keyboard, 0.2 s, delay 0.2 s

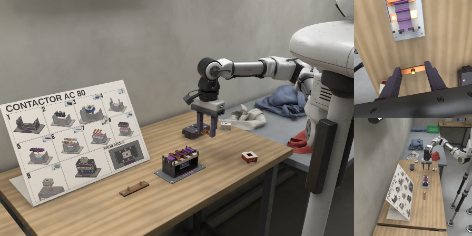R 113 495 1124, 0 100 1, -73 0 68, 46. Base. Camera 1465, 1 37 93, 100 -2 0

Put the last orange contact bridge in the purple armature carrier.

> a22 f9 s21 e1 x6
